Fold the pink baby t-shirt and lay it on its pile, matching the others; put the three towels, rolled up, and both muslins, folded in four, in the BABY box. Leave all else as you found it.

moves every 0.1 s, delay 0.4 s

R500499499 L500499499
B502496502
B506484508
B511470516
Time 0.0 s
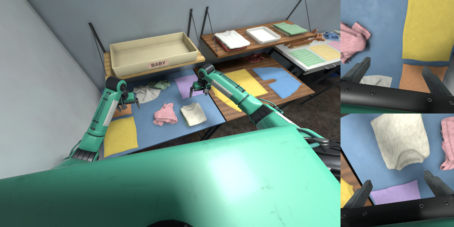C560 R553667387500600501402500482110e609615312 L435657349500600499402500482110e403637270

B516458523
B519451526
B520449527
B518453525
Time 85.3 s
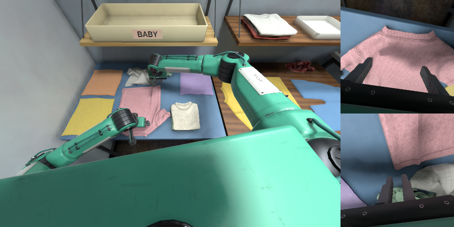C560 R481649404500594534400500500029e563576347 L458649320501594534400501500102e378625263

R500502498 L526497518
R500502498 L525499519500500500492
R500502498 L523501518
L521503517501500499492
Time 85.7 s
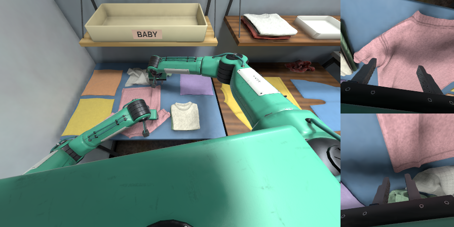C560 R480651403500594534400500500032e562577347 L472646328500594534400500501086e392628276

R500501498 L520505518
L518507518500500500492e516496513
R500500498 L516508517
R501500499 L510505510501500500492
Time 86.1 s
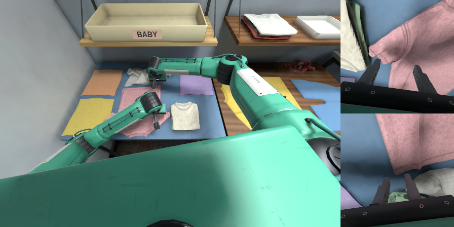C560 R480652403500594534400500500032e562578346 L482646336499594534400499500070e403628284

hold
L500498499500500499492
L500499499
L500499499500500500492
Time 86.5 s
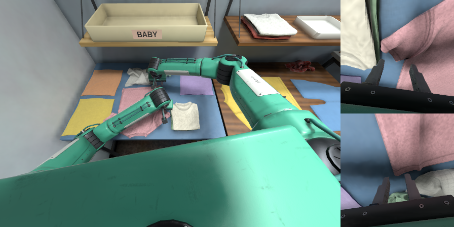C560 R480653403500594534400500500032e562578346 L490649345500594534400500500054e411627289

R500499499
L500499499
R499498498
R498498498 L499500499
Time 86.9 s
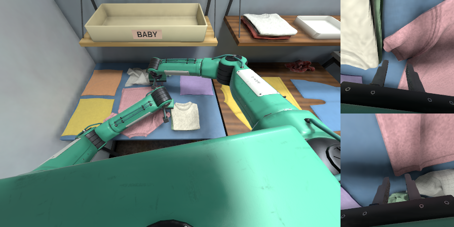C560 R480653403500594534400500500032e562578346 L491650345500594534400500500038e412627289

hold
hold
hold
R501503498 L502508498
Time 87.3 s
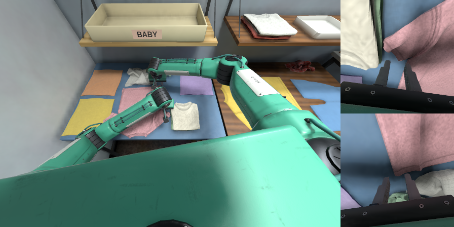C560 R480653403500594534400500500032e562578346 L491650345500594534400500500030e412627289

R501507496 L504517498
R500509496 L504518498
R500508497 L503515498
R500507498e497502499 L501511499
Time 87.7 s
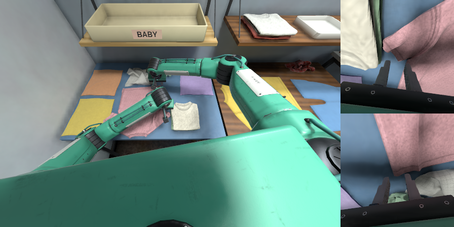C560 R480653402500594534400500500032e562578346 L491650345500594534400500500030e411627289

R500506498 L500509499
R500505499 L500508499
R500505499 L500506499
R500503499
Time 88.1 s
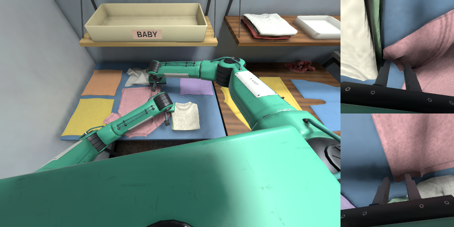C560 R480657401500594534400500500032e562580346 L493658345500594534400500500030e412630286

hold
hold
R501503499500500500492 L500503499500501500492
hold
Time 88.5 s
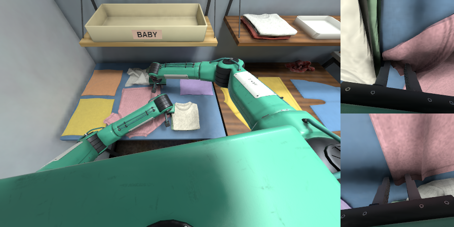C560 R480659402500594534400500500032e561581346 L493661345500594534400500500030e412631286

L499502499500500500492
R501502499500500499492
L499503499499500501494
R501503499500500499493
L500502499500500500497
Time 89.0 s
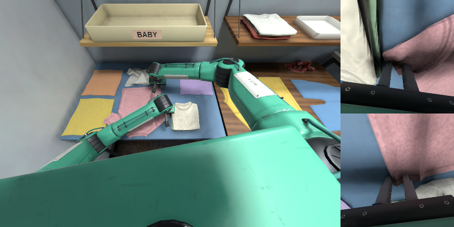C560 R480659402499594535400499500024e561581346 L493661345501594535400500501022e412631286

R502503499499500500497
hold
R502503499500500499497
L499503499499500501497
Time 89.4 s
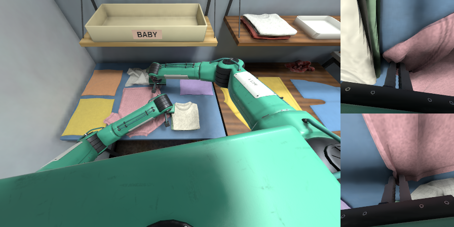C560 R479659402500594535400500500009e561581346 L493661345500594534400500501006e412631286

hold
L500502500500500500500
hold
hold
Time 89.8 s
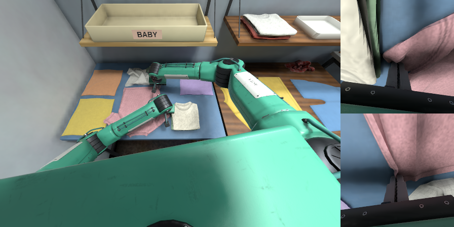C560 R479659402499594534400499500002e561581346 L493661345501594535400500501003e412631285

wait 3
R502499499 L500495499
R503495498 L500487499
R503491498 L500483499
R503490497 L500484497
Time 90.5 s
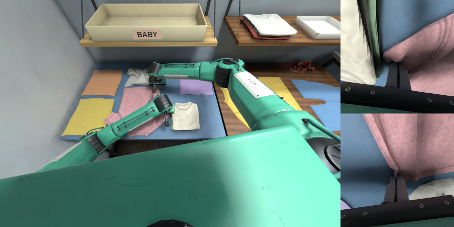C560 R480659402500594535400500500002e561581346 L493661345501594535400500501002e412631286

R504491496 L500486497e500494506
R505492495 L500488497
R506493495 L502491497
R507495495 L505493496
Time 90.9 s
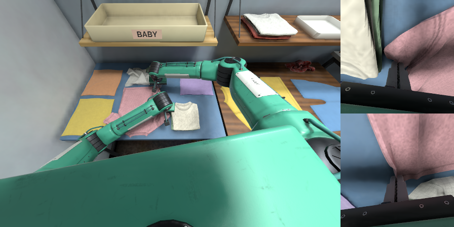C560 R481657401500594534400500500002e562580346 L492656345500594534400500501002e412630286

R509495494 L508493494
R511495493 L512494492
R513496493 L515496491
R512497492e511496500 L515497491
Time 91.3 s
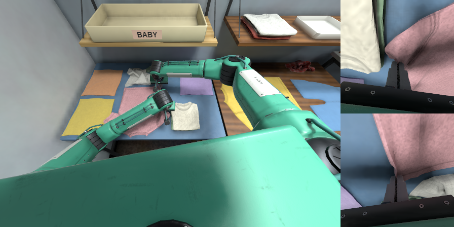C560 R483654399500594534400500500002e566579346 L493651344500594534400500501002e412628288

R508499495 L509498495
R502499498
R500499499 L499500499
hold
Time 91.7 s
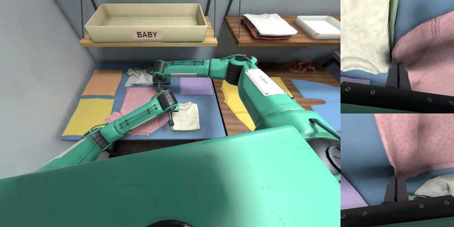C560 R488653396500594534400500500002e571578346 L498649341500594534400500501002e417629289

hold
hold
hold
hold
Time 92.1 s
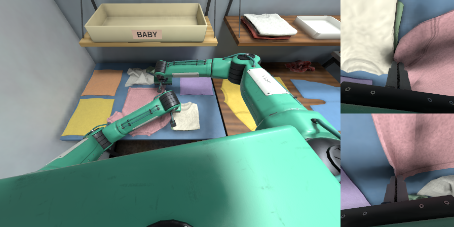C560 R489653396500594534400500500002e573577346 L500649340500594534400500501002e419629289

R496497499500501498500 L493492499499500498500
R493495499500501495500 L485484499499500496500
R491494499500501494500 L481483499499501495500
R491495500500501494500 L481487498499501495500
R491496500500501494500 L482490498498501495500
R492497500501501493500 L481493499498501495500
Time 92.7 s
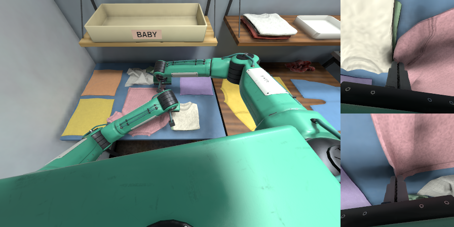C560 R488652396502594534400502501002e572577346 L498647340502594534400502501002e417629289

R492499499501501492500 L479497499498501494500
R491500499500501492500 L478499498498501493500e473499485
R491499499500501492500 L477500498498501492500
R491499499501502491500 L477501499498502492500
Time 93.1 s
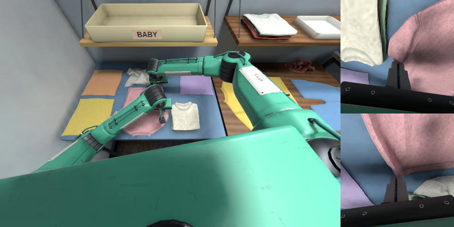C560 R484650396511593534401511502002e564575347 L490642340510594531401510502002e410629286

R492500500501502491500 L478502498498502492500
R492501500500501492500 L478503498498501493500
R494501499500501493500 L480504499498501493500
R495501499501501493500 L482506500498501493500
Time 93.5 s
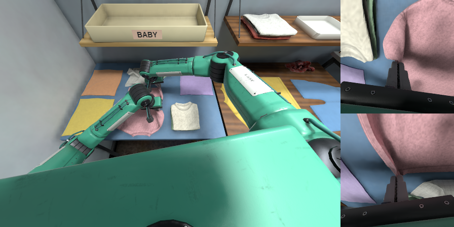C560 R481651396523591534403523504002e554575347 L480642339521594528402521503002e399629280

R495502500501501493500 L483509500499501494500
R495503500500501493500 L483512499499501495500
R495503499500501494500 L483514499498501494500
R496504499501501494500 L485516499498501494500
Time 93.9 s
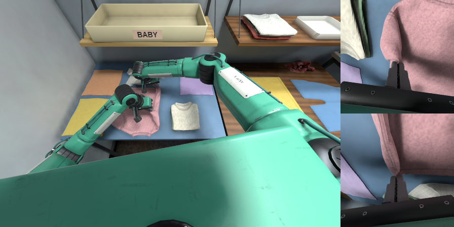C560 R477652396535588533406535506002e542576345 L471643339532592524405532504002e389629271

R497504500501501494500 L486519499499501495500
R498504499500501495500 L488518500499501496500
R499502499 L493511499
L498503499500500499500
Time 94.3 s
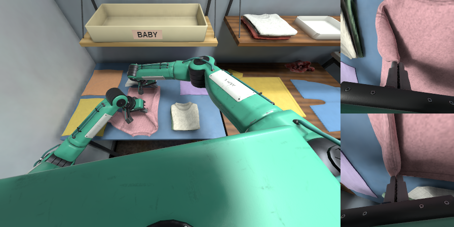C560 R475653397544584533410544508002e533577343 L463649339540589521409540505002e383629263

R501499499
hold
hold
hold
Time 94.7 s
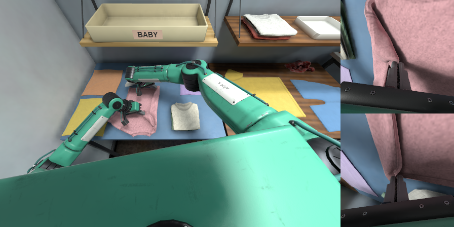C560 R474655397549581532413549509002e526579340 L459656339545587520411545505002e380629257

R502499499 L502499500
hold
L502499499
hold
hold
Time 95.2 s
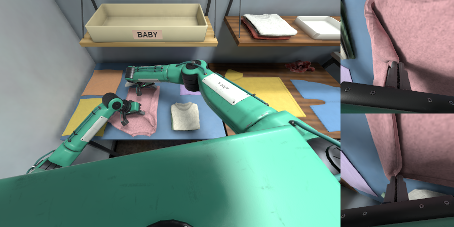C560 R474655397549581532413549509002e526579340 L459656339545587520411545505002e379629256

hold
R501499499500500500530 L501499500500500500528
hold
hold
hold
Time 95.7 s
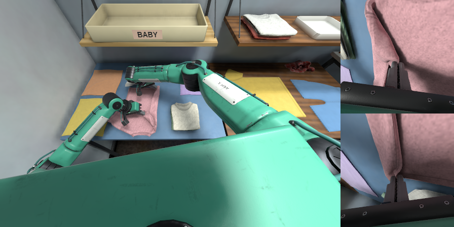C560 R474655397549581532413549509002e526579340 L459656339545587520411545505002e379629257

R500499499 L500499499
hold
R499499499 L499499499
R498499499 L499498499
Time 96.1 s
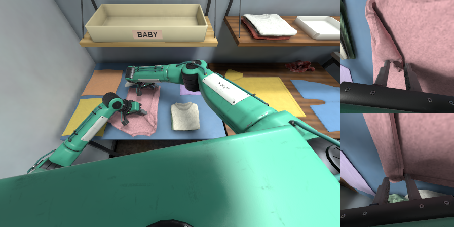C560 R474655397549581532413549509032e526579340 L459656339545587520411545505030e380629257

R495499499 L496498499500500501500
R491498500501500502500 L492497499501500502500
R486498499501499504500 L488497499501500503500
R483497499501499505500e490497495 L484496499501499504500
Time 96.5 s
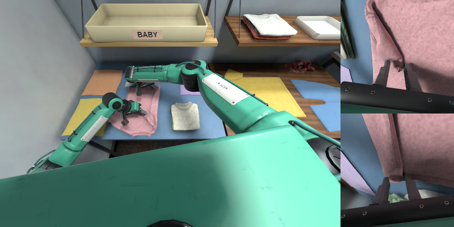C560 R473655397549581532413549509032e525579339 L459656339545587520411545505030e379629256

R481495499502498506500 L480493500502499505500
R479490499502498509500 L477489500502499507500
R479487498502498511500 L474485499502498509500
R478483499503497513500 L471481499503498511500
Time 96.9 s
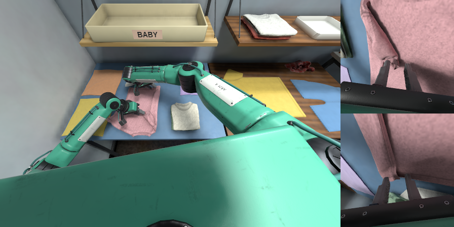C560 R469655397547582533412546509032e522580338 L455655339543588521410543505030e377627256

R476483498503496513500 L470482499503498512500
R476485498503497512500 L469486500503498512500
R474491497503497511500e497497499 L469491500503498510500
R472497498504498510500e492499495 L469497499503498509500
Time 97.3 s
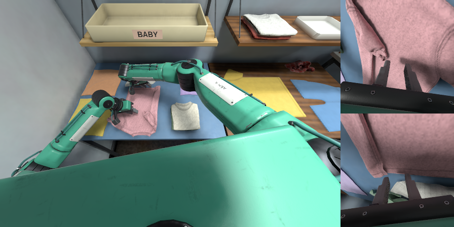C560 R460652397535586536407535508032e521577338 L445650339533591524406533505030e372623255

R471501498504498509500e487504492 L470502498502498509500
R471505498505498508500e483508490 L471506498502499508500
R470508497505498508500e479509488 L471510498502499508500
R468511497505498507500 L470513498502499507500
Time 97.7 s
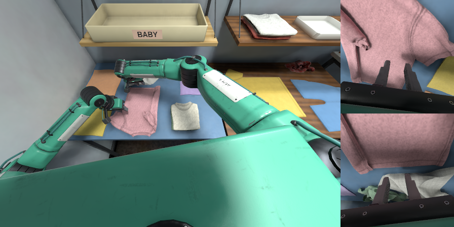C560 R448646396517589542402517504032e523574340 L431645340517594529402517503030e365616253

R475509498504498505500 L478511498502499505500
R489505498 L490505498
hold
L502498500
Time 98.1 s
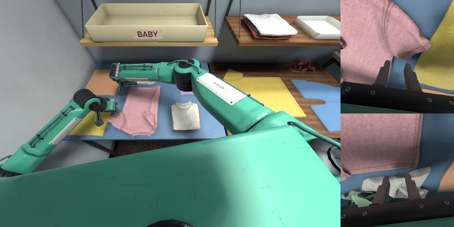C560 R435648396505587548400504502032e516577336 L417648339505594533400505501030e360612248

hold
R501498499
R500499499 L501500499
R499504500501500502500 L502507500499500500500
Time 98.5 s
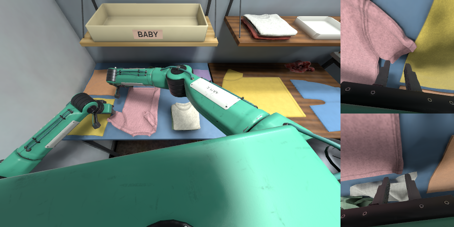C560 R428651395500586551400500500032e511579332 L411651339501594534400500501030e358610245

R497510501502499503500 L503514501497500500500
R497511502 L503515501
R498510501501500501500 L503513500499500501500
R499507499 L501511499499500501500
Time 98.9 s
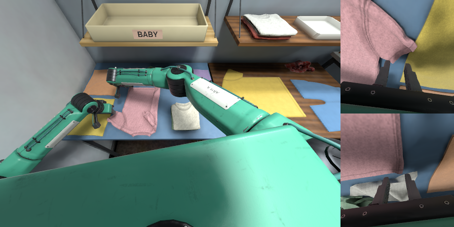C560 R428651395500586551400500500032e511579332 L411651339501594534400500501030e358610245

R501506498500500501500 L501509499
R502506499 L501507499
R502505500 L501506499
hold
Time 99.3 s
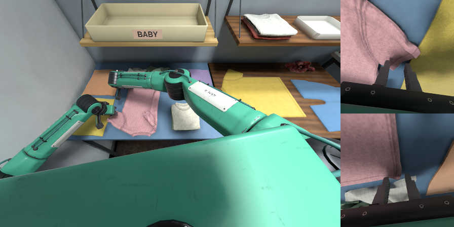C560 R426656396498585553400498500032e509582330 L412657339500595531400500501030e360613245

L501501500
hold
hold
R501501499500500500492 L501501500500500500492
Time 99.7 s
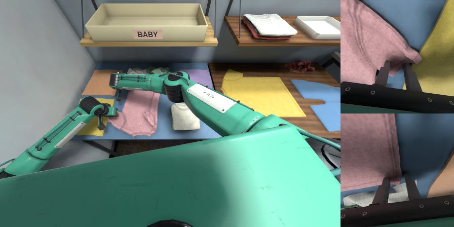C560 R426659397497585553400497500032e508584329 L412661339500595531400500501030e361614245

hold
R501501499500500501492 L501501500500500500492
hold
R501501499500500500493 L501501499500500500494
